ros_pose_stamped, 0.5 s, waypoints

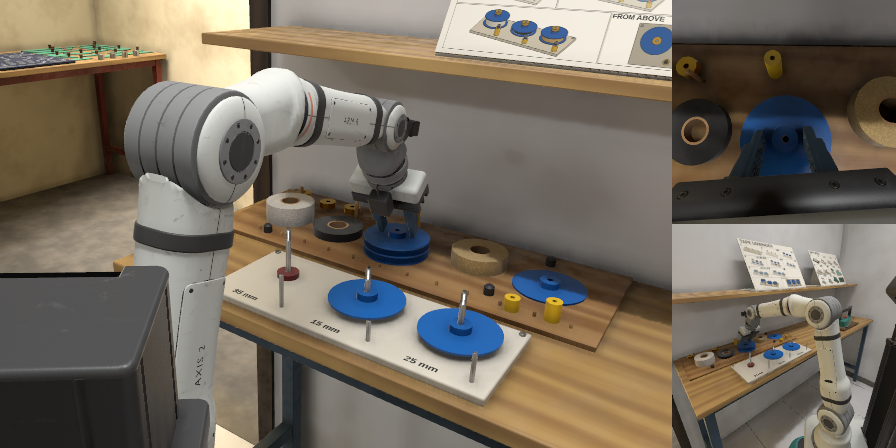R 535 -318 46, 42 -27 -87, -53 -84 0, 43. Base. Camera -397 -123 438, 92 -9 -38, -9 -100 3
pose: {position: {x: 0.5349, y: -0.3181, z: 0.0464}, orientation: {x: 0.928, y: -0.269, z: 0.246, w: 0.072}}
gripper: {position: 0.0430}
base: {forward: 0.0000, left: 0.0000, turn_left: 0.000}

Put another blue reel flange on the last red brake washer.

pose: {position: {x: 0.5350, y: -0.3181, z: 0.0460}, orientation: {x: 0.928, y: -0.269, z: 0.246, w: 0.072}}
gripper: {position: 0.0180}
base: {forward: 0.0003, left: 0.0000, turn_left: 0.000}
